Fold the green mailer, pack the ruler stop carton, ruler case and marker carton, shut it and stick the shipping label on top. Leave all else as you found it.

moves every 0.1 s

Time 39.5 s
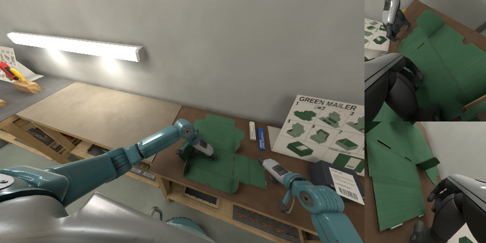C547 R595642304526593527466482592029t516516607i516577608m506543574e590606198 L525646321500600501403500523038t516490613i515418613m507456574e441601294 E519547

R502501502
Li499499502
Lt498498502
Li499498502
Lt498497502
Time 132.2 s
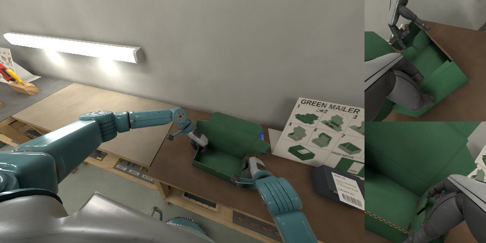C547 R563630298493599515554491584068t515488623i515599626m506543574e578612206 L520637327508600498409508541003t516466623i516441623m507455562e432576316 E519547

hold
hold
Ri500491501
hold
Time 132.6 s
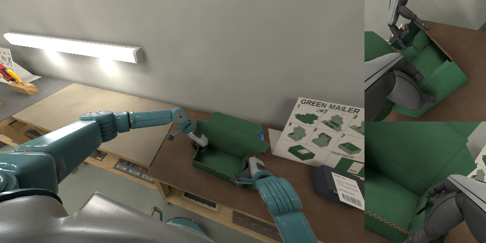C547 R563630298493599515554491584068t515488623i515599626m506543574e578612206 L520637327508600498409508541003t515466623i516442623m507454561e432576316 E519547

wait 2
Ri500491502
hold
L497519496t501485496i501510497
L497521496
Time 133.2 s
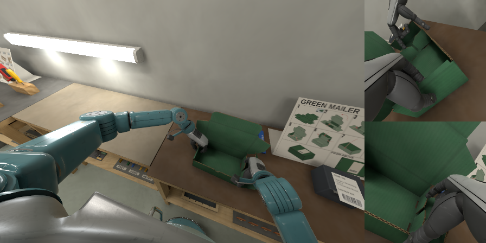C547 R563630298493599515554491584068t515488623i516598626m506543574e578612206 L520637327508600498409508541003t515466623i516442623m507454561e432576316 E519547

L497523496t501487496i501509497
Li501508498
L496522496
Lt501486496i501507498
hold
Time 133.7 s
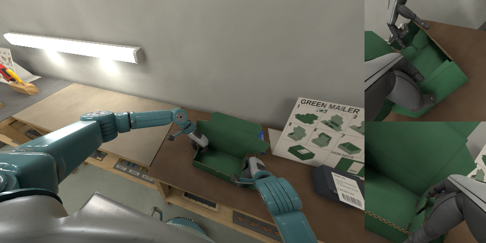C547 R563630298493599515554491584068t515488623i516598626m506543574e578612206 L521637327508600498409508541004t515468624i516443623m507454560e432576316 E519547

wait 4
L495523496
Lt501488497i501505499
L495524496i501504499
Ri499491501 Lt501489497
hold
Lt501489497i500503499
hold
hold
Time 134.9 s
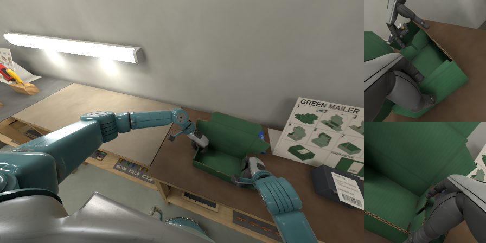C547 R563630298493599515554491584068t515488623i515598625m506543574e578612206 L521637327508600499409507541005t515469624i516443623m507455559e432576316 E519547

Lt501489497
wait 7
Ri500492502
hold
hold
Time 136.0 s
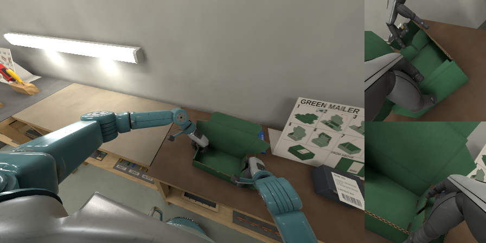C547 R563630298493599515554491584068t515488623i516598626m506543574e578612206 L521638327507600499409507541005t515469624i516443623m507455559e432576316 E519547

hold
hold
hold
Ri499493501
hold
Ri499494501
Ri500494501
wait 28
Ri499494501
hold
hold
hold
hold
hold
Ri500494501
hold
hold
hold
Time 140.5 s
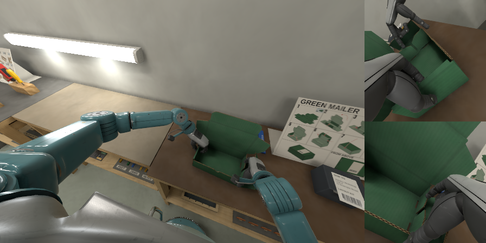C547 R563630298493599515554491584068t515488623i516598625m506543574e578612206 L521638327507600499409507541005t515469624i516443623m507455559e432576316 E519547

hold
Ri500493501
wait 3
Ri499492502
hold
hold
Ri500492501
hold
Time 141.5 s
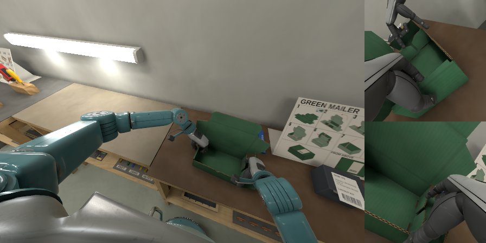C547 R563630298493599515554491584068t515488623i515598626m506543574e578612206 L521638327507600499409507541005t515469624i516443623m507455559e432576316 E519547

Ri500493501
hold
hold
hold
hold
hold
hold
hold
hold
hold
hold
hold
Ri500492501
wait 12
Ri499492502
hold
hold
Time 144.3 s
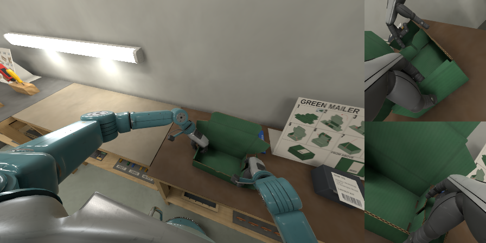C547 R563630298493599515554491584068t515488623i515598626m506543574e578612206 L521638327507600499409507541005t515469624i516443623m507455559e432576316 E519547

hold
Ri500493501
hold
Ri500494501
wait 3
Ri499494501
Ri499495501
L494521497t501484496i501507498
L494517497t503474491i503516494m500501505
Ri500495501 L494512497t503471488i504519491
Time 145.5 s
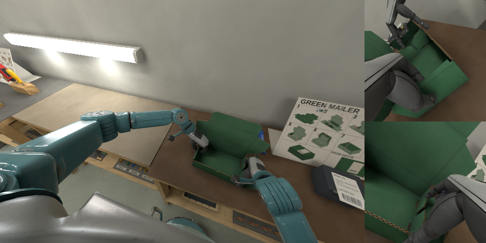C547 R563630298493599515554491584068t515488623i515598626m506543574e578612206 L521637327507600499409507541004t515468624i516444623m507454560e432576316 E519547

L495507497t503471488i504520491m500501503
L496505496
Ri500497500 L497504497m500501502
Li504520490
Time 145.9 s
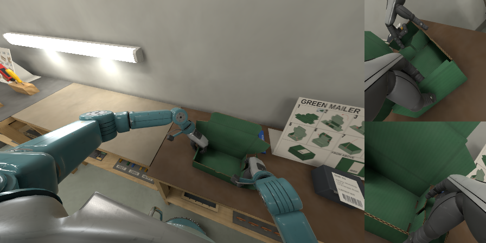C547 R563630298493599515554491584067t515488623i515597626m506543574e578612206 L520637326506600498409506541002t515466624i516444623m507454561e431576315 E519547

L498505499499500500500
hold
hold
Ri500496501
hold
Ri500495501
hold
Ri500494501
hold
hold
Ri500494501
Ri500493501
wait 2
Ri500493502
hold
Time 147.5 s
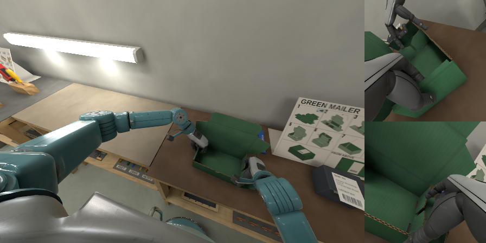C547 R563630298493599515554491584067t515488623i516597626m506543574e578612206 L520637326506600498409506541002t515466624i516444623m507454561e431576315 E519547

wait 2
Ri500494501
Ri500495501
Ri500496500
Ri500497500
Ri500497500
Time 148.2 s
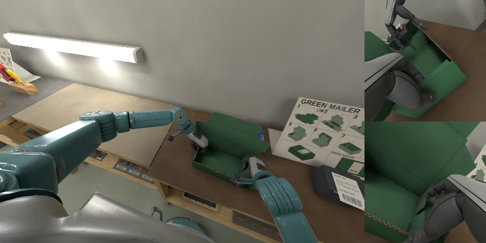C547 R563630298493599515554491584067t515488623i516597626m506543574e578612206 L520637326506600498409506541002t515466624i516444623m507454561e431576315 E519547

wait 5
Ri500495501
hold
Ri500494501
hold
hold
Ri500494501
Ri500493501
hold
hold
Ri500493502
hold
hold
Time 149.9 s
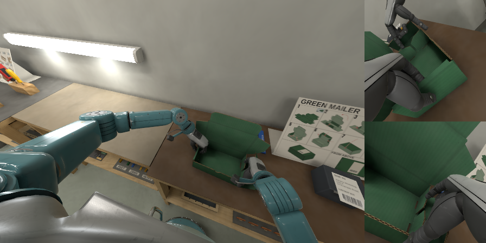C547 R563630298493599516554491584067t515488623i516597626m506543574e578612206 L520637326506600498409506541002t515466624i516444623m507454560e431576316 E519547

hold
Ri500494501
Ri500495501
Ri500496500
Ri500497500
Ri500497500
L498504499498500499500
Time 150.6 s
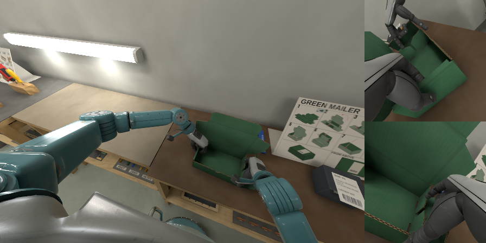C547 R563630298493599515554491584067t515488623i516597626m506543574e578612206 L520637326506600498409506541002t515466624i516444623m507454560e431576316 E519547

L497503499496499495500
L496502500494499490500
Ri500496501 L495501501493499487500
L495501501494499487500e488510491
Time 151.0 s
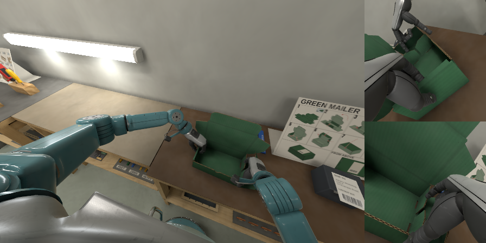C547 R563630298493599515554491584067t515488623i516598626m506543574e578612206 L520637326517598493410519540003t515467624i517444623m507453562e428579313 E519547

Ri499495501 L496501501496499491500t505471488
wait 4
Ri500494501
hold
hold
hold
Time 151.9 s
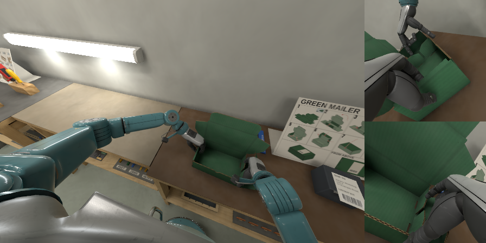C547 R563630298493599516554491584067t515488623i516597626m506543574e578612206 L519636326524597491412526539003t515467624i517444623m507453562e426580312 E519547

hold
Ri499494501
hold
hold
hold
hold
hold
hold
hold
Ri499493501
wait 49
L500503500500499504500
L500504499502499508500
L501506498502499509500
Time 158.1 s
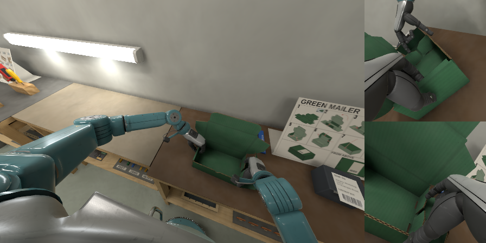C547 R563630298493599516554491584067t515488623i515597626m506543574e578612206 L519637326517598494410518539002t515466624i517444623m507454561e427579313 E519547

L501507497502500509500
L500509497502500508500
L499510497501500507500
L498512497
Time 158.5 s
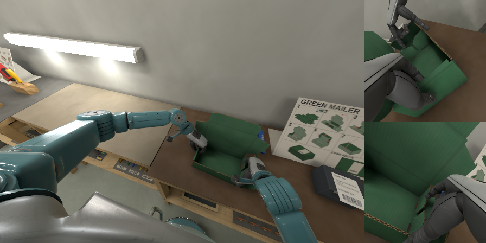C547 R563630298493599516554491584067t515488623i515597626m506543574e578612206 L519637326507600498408508539001t515465624i517445623m507455559e430576315 E519547

L498514496
L498515496499500501500t503473488
R501506500 L498517496
L497517495
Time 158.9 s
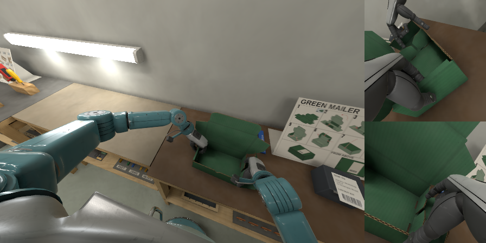C547 R563630298493599516554491584067t515488623i515597626m506543574e578612206 L520637326508600499408507539000t515466624i517446622m507455559e430576316 E519547

hold
Ri500493501
hold
hold
hold
hold
hold
hold
hold
hold
hold
hold
hold
hold
hold
hold
Ri499493501
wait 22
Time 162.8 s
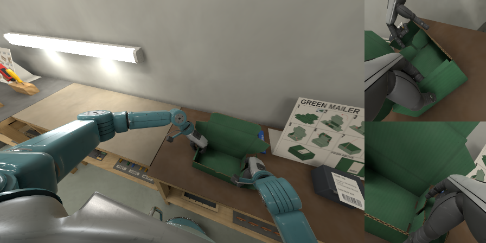C547 R563630298493599516554491584067t515488623i516597626m506543574e578612206 L520637326507600499408507539000t515466624i517447622m507455559e430576316 E519547

L497520496
L497522496
L497523496i503516492
hold
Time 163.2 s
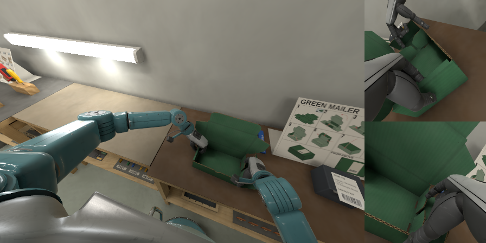C547 R563630298493599515554491584067t515488623i516598625m506543574e578612206 L520638326507600499408507539000t515466624i517448622m507455559e431576316 E519547

hold
hold
Lt503473489i503514493
hold
